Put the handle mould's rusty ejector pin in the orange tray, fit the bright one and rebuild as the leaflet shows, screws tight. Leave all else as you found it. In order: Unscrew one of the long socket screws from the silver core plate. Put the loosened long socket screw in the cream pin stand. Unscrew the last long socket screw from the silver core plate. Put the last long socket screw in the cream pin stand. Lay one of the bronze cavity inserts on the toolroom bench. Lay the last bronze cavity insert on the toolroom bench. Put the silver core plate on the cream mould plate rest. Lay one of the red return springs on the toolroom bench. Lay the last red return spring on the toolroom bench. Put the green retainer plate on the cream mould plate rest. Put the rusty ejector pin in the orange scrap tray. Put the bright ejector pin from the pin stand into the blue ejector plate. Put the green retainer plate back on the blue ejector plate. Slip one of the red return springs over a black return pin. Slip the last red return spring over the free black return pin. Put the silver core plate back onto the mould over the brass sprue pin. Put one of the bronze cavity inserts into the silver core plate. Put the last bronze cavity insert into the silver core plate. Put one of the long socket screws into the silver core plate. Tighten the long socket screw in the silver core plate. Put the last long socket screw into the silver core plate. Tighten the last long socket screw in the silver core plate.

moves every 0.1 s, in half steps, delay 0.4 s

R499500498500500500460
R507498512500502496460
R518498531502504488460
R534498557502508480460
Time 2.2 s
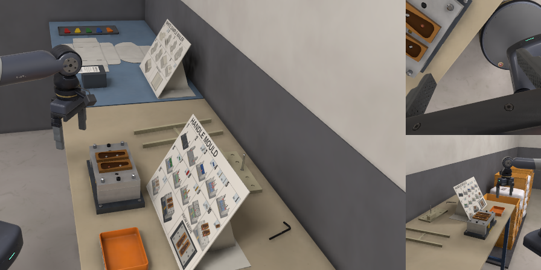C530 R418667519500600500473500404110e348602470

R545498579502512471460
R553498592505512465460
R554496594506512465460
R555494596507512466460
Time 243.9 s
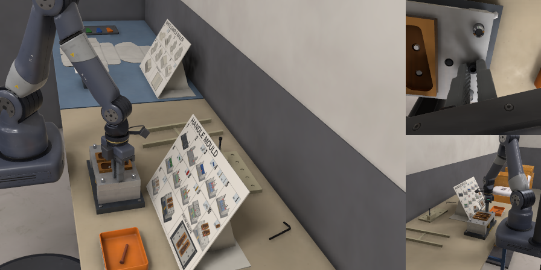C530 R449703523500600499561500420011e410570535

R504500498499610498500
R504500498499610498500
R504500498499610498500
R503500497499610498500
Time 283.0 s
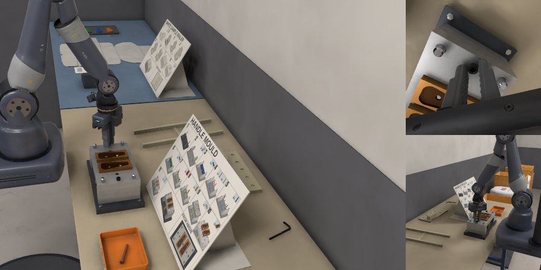C530 R433703572500600500530500595017e401567558

hold
R500500500500548500483
R500500500500594500500
R499500498500608500500
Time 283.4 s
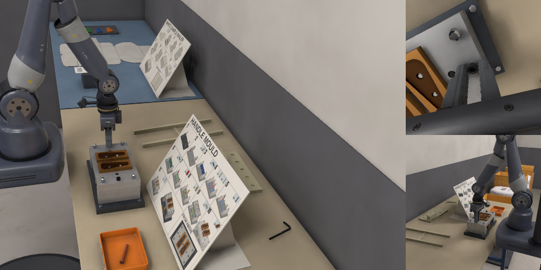C530 R433703572500600500481500598017e401567558

R500500500501608497500
R500500500501610497500
R500500500502612499500
R500500500503610501500
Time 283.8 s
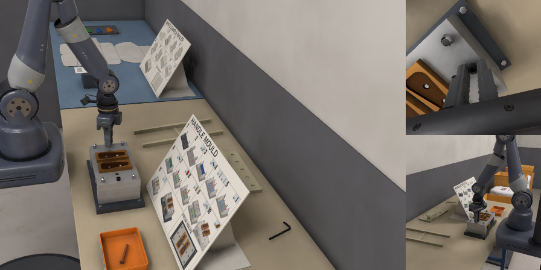C530 R433703572500600500516500599012e401567558

R500500500502608499500
R500500500500610500500
R500500500500610500500
R500500500502610499500
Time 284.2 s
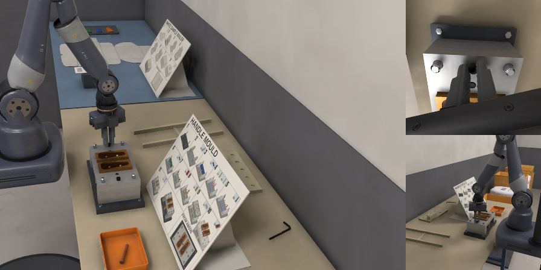C530 R433703572501600500584499554012e401567558

R502500499502612499500
R502500499502612499500
R502500499502608499500
R502500499502608499500
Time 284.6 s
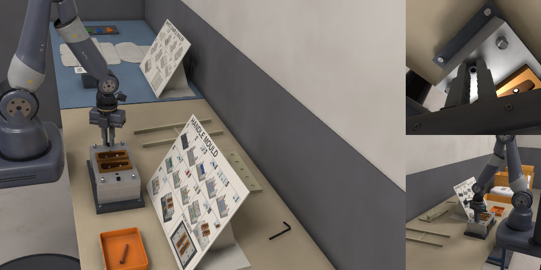C530 R433703572501600499597499475011e401567558

R502500499502612499500
R502500499502610499500
R502500499502610499500
R502500499502610499500
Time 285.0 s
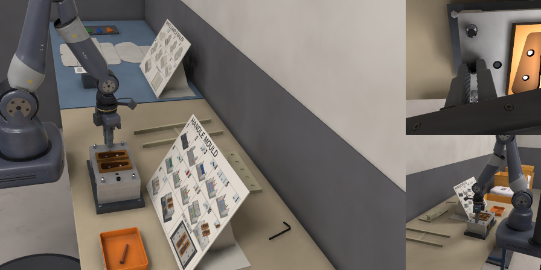C530 R433703572501600500537499407011e401567558

R502500499502610499500
R502500499501610497500
R502500499499612498500
R502500499502612499500
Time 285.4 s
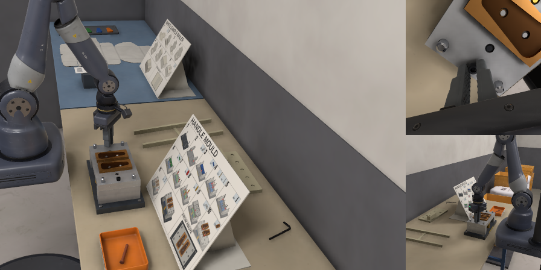C530 R433703572500600500465500406011e401567558

R502500499502610499500
R502500499500610500500
R502500499499612498500
R502500499499610498500
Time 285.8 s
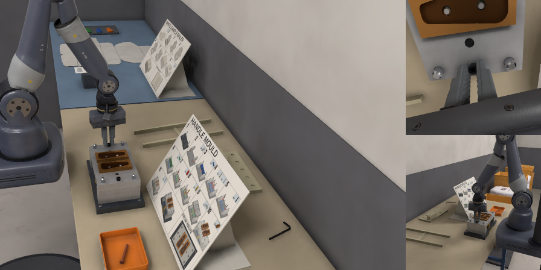C530 R433703572500600499407500463011e401567559

R502500499502594499514
R502500499502516499505
R499500498499434498500
R497500499497396499500
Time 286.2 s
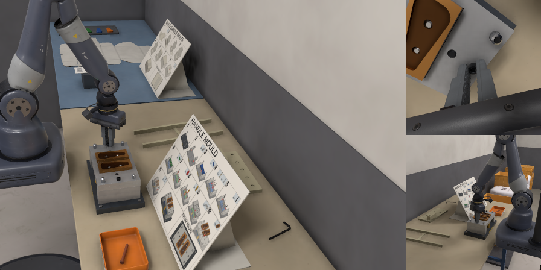C530 R433703572500600500416501554011e401567559

R497500499498390501500
R499500498500390500500
R499498498500390500500
R499498498498392501500
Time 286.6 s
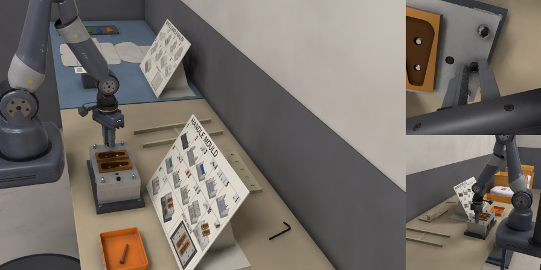C530 R434703572501600500418501557016e401567558

R500500500498392501500
R500500500501390502500
R499500498501390502500
R501500497500390500500
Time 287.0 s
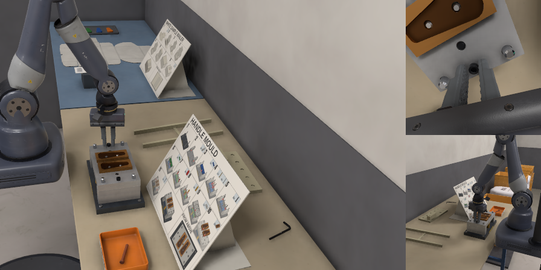C530 R433703572501600500403501477016e401567558

R500500500500390500500
R500498500500390500500
R499498498500390500500
R499500498498392501500
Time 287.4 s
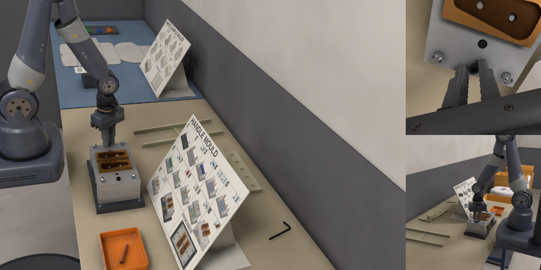C530 R433703572500600500451500413016e401567558

R499500498498392501500
R500500500500390500500
R499500498500390500500
R499500498500390500500
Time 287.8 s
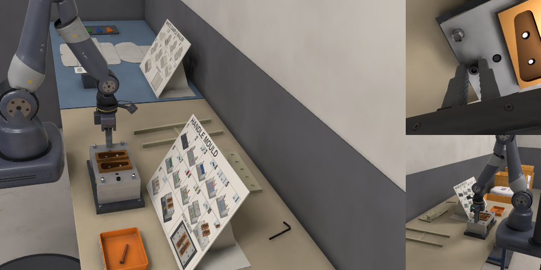C530 R434703572501600500533500406016e401567558

R499500498500390500500
R500498500500390500500
R500498500500390500500
R500500500500390500500
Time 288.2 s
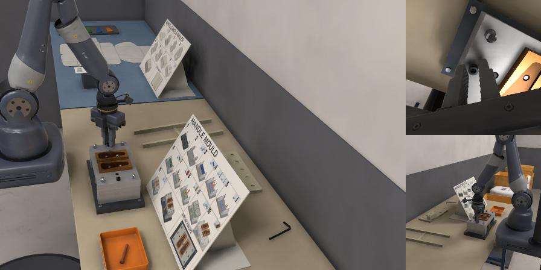C530 R433703572500600500592499461016e401567558

R499500498499390498500
R499500498499390498500
R499500498500390500500
R499500498498390501500
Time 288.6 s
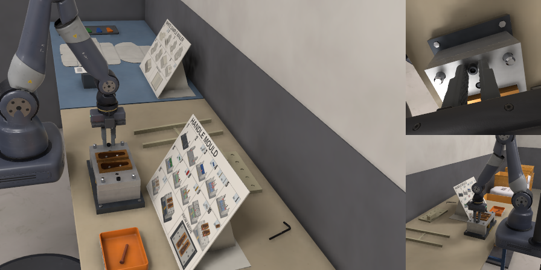C530 R433703572500600500591500542016e401567558

R499498498498398501500
R500498500500436500500
hold
hold
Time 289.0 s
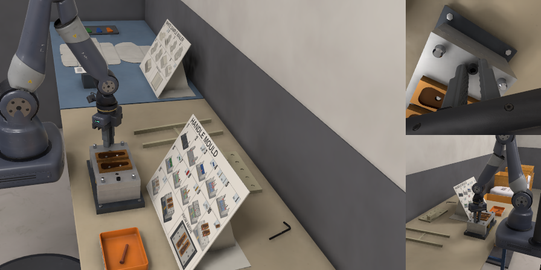C530 R433703572501600500530500596016e401567558

R499500498500500500500
hold
R499500498500508500483
R499500498500546500500
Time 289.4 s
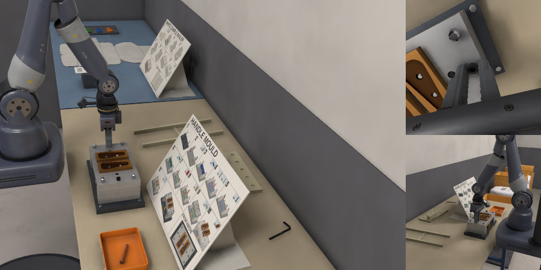C530 R433703572501600500481500598016e401567559

R499500498500588500500
R500500500502608499500
R500500500502610499500
R500500500502610499500
R500500500502610499500
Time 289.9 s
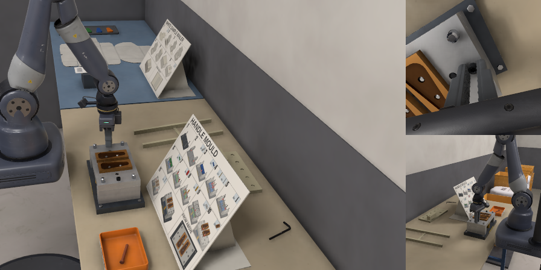C530 R433703572501600499505500600012e401567559

R500500500502610499500
R500500500502610499500
R500500500502612499500
R500500500502612499500
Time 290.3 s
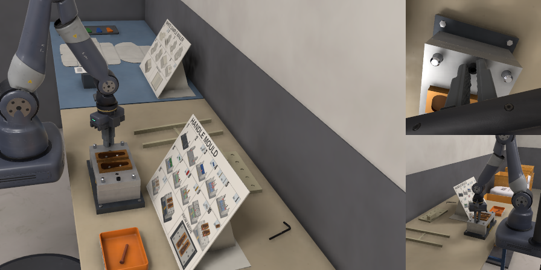C530 R433703572501600500577500564011e401567559

R500500500502610499500
R500500500502610499500
R502500499502610499500
R502500499502608499500
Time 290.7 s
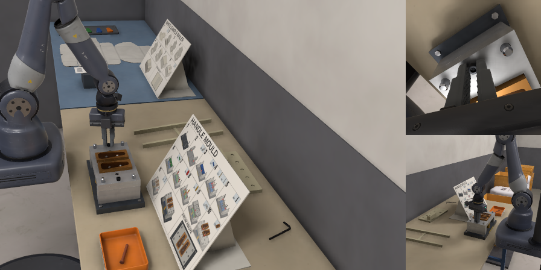C530 R433703572501600500600499495011e401567559

R502500499502610499500
R502500499502610499500
R502500499502610499500
R502500499502610499500
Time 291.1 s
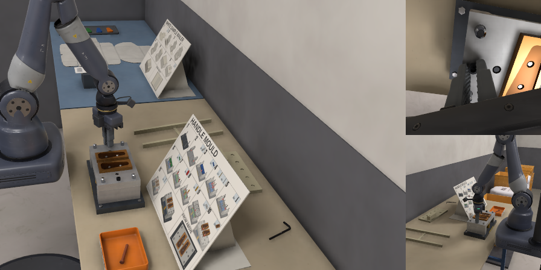C530 R433703572501600500563499423011e401567558

R502500499502610499500
R502500499502612499500
R502500499502610499500
R502500499500610500500
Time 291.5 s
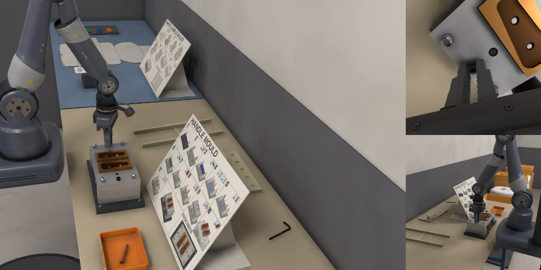C530 R433704572501600500485500401011e401567559

R502500499500610500500
R502500499501610497500
R502500499501610497500
R502500499500612500500
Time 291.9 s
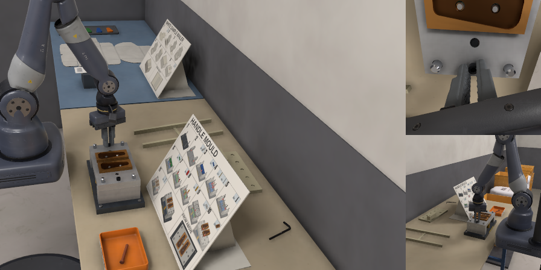C530 R433704572500600500417500445011e402567559

R502500499500612500500
R502500499502594499515
R500500500501516497506
R499500498500434500500
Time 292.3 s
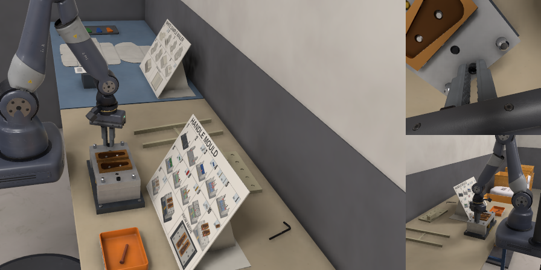C530 R433704572501600500403501524011e402567559

R499498498498396501500
R499498498500390500500
R499500498500390500500
R499500498500390500500
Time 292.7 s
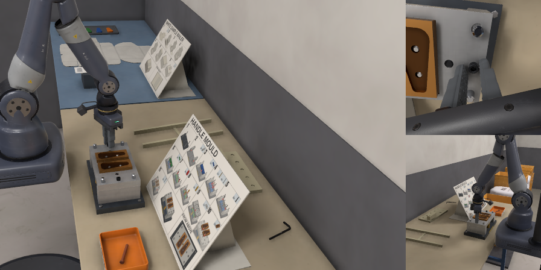C530 R434704572501600500430501571017e402567559

R500500500500388500500
R500500500500388500500
R499500498498390501500
R499498498498392501500
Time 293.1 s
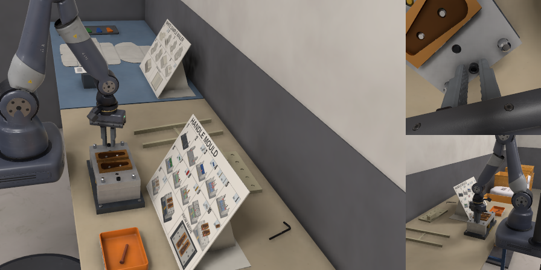C530 R433704572501600500400501499017e402567558

R500498500500392500500
R500500500500390500500
R499500498500388500500
R499500498500390500500
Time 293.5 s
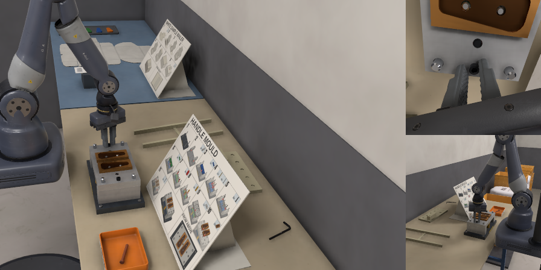C530 R434704572501600500434500424017e402567559

R499500498500390500500
R499500498498390501500
R499498498498390501500
R500498500500390500500
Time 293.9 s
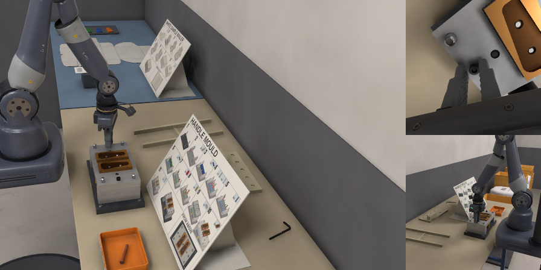C530 R433704572501600500512500401017e402567559

R500500500500390500500
R499500498500390500500
R499500498500388500500
R499500498500390500500
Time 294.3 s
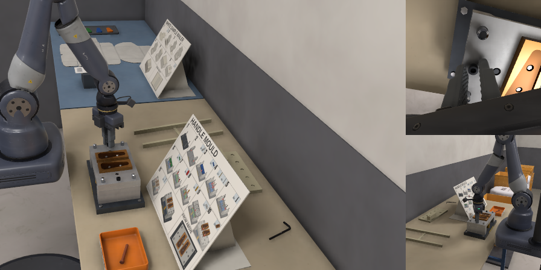C530 R433704572500600500581499442017e402567559

R500500500500390500500
R500498500499390498500
R499498498499388498500
R499500498498390501500
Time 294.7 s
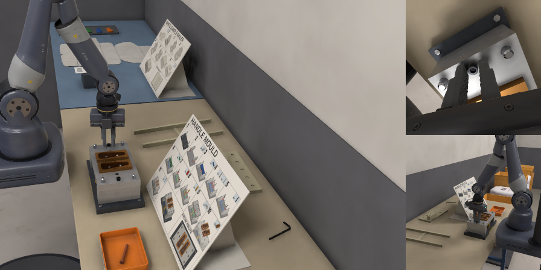C530 R433704572500600500598499522017e402567558

R501500497498392501500
R500500500500398500500
R499500498500436500500
R499500498500478500500
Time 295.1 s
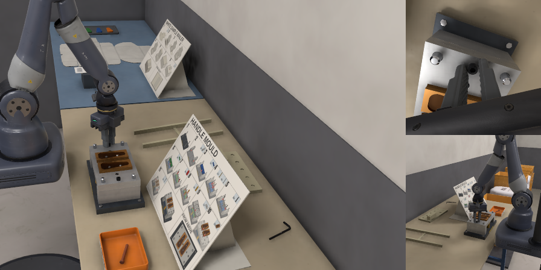C530 R433704572501600500548499588017e401567558

hold
hold
R500498500500548500483
R500498500500594500500
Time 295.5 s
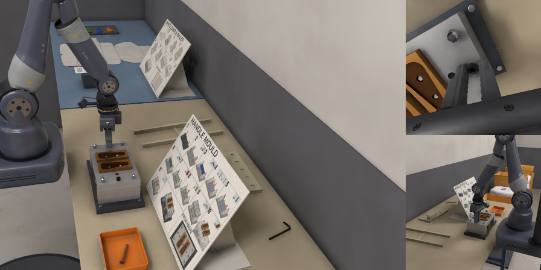C530 R433704572501600500482501598017e402567559

R499500498502608499500
R500500500502610499500
R500500500502610499500
R500500500500608500500
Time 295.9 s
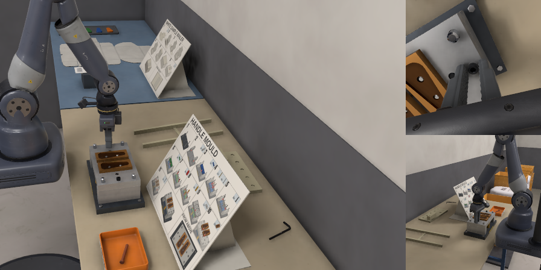C530 R433704572501600500496500600017e402567559

R500500500500610500500
R500500500502610499500
R501500502502610499500
R501500502502610499500
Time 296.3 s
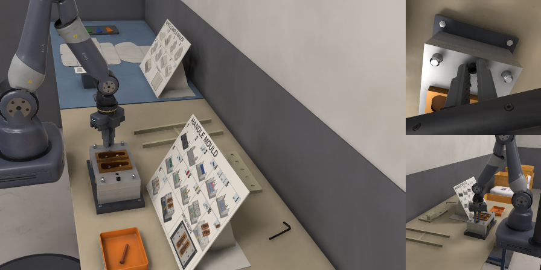C530 R433704572501600500570500571012e402567559

R501500502502610499500
R501500502502610499500
R503500501502610499500
R503500501502610499500
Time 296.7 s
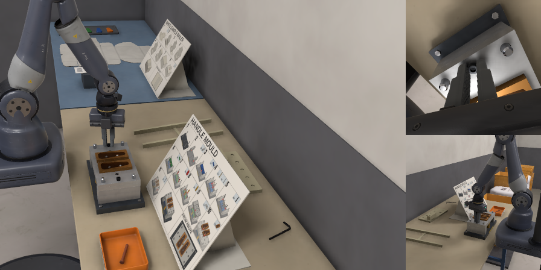C530 R433704572500600499600499495012e402567559

R503500501501610497500
R503500501501610497500
R503500501502610499500
R502500499502610499500
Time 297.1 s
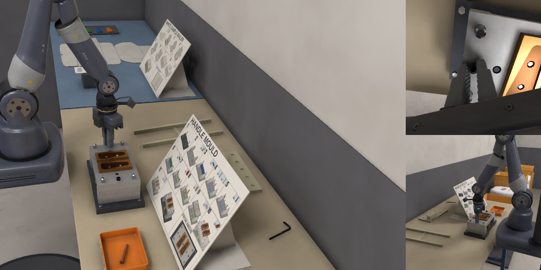C530 R433704572500600499563500423012e402567559

R502500499502610499500
R502500499501610497500
R502500499501612497500
R502500499502612499500
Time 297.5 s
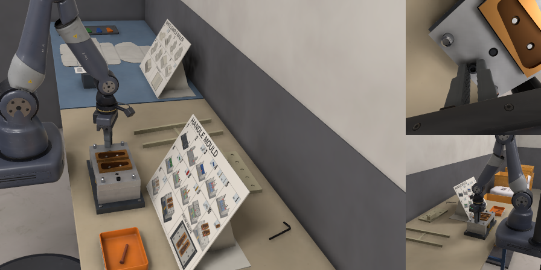C530 R433704572500600499485500401012e402567559

R502500499502610499500
R502500499500610500500
R501500497500612500500
R501500497501610497500
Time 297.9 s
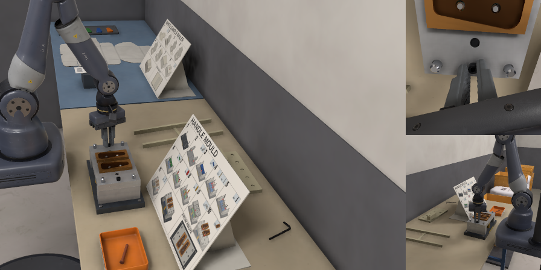C530 R433704572501600499417500445012e402567559

R501500497499610498500
R501500497500594500514
R499500498500518500505
R499500498500434500500
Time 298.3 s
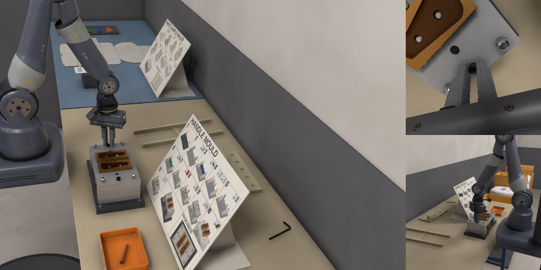C530 R433704572500600500403500525012e402567559

R500500500500396500500
R500500500500390500500
R499498498500390500500
R499498498500388500500
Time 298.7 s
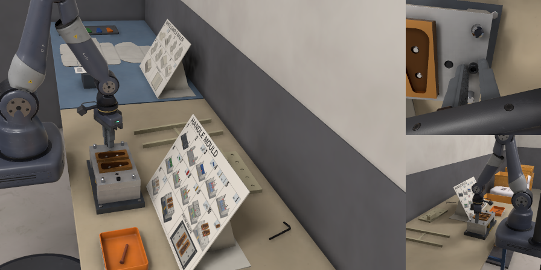C530 R433704572500600500430500571019e402567559

R499500498500390500500
R500500500500392500500
R500500500500392500500
R499500498500390500500
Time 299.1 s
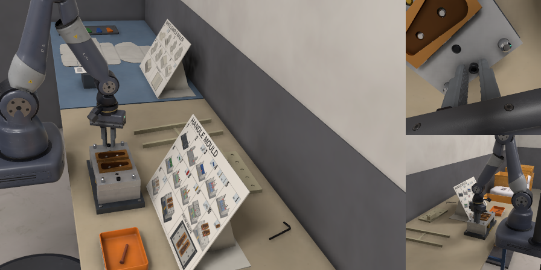C530 R433704572501600500400501498017e402567559

R499500498498390501500
R499498498498390501500
R500498500500390500500
R499500498500390500500
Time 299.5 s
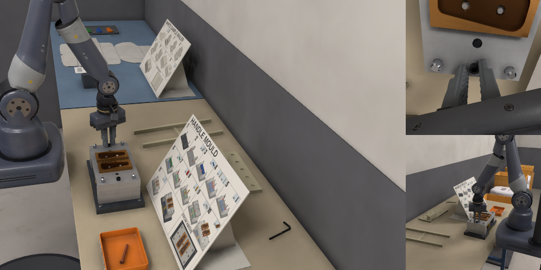C530 R434704572501600500434501425017e402567559

R499500498500390500500
R499500498500390500500
R500500500500390500500
R500500500500390500500
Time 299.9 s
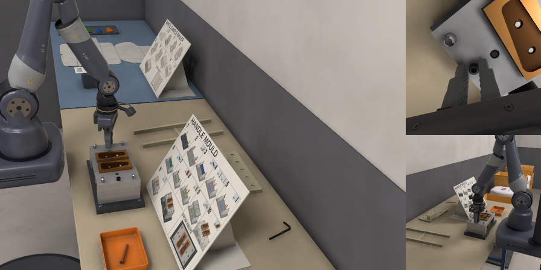C530 R433704572500600500512500401017e402567559

R499498498500390500500
R499498498500390500500
R499500498497390499500
R502500499497388499500
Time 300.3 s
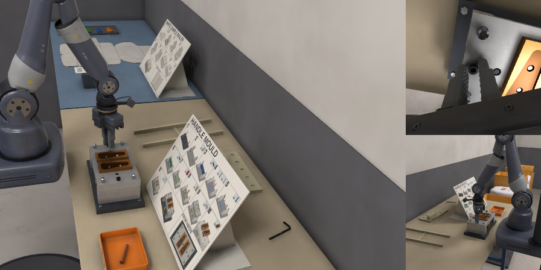C530 R433704572501600500581500442017e402567559

R500500500500390500500
R499500498500390500500
R499500498500392500500
R500498500500390500500
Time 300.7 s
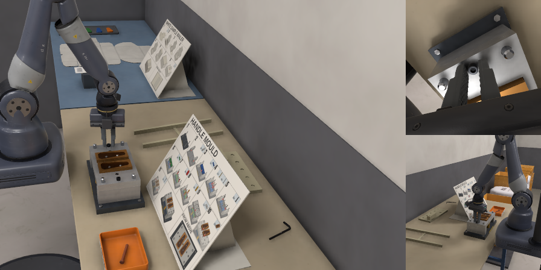C530 R433704572501600500598499522017e402567559

R499498498500390500500
R499500498498396501500
R499500498500436500500
R500500500500478500500
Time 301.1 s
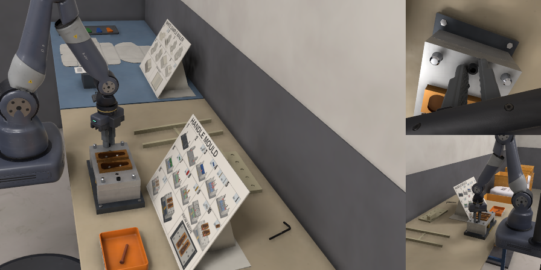C530 R433704572501600500549500587017e402567559

hold
hold
R499498498500548500483
R499498498502594499500
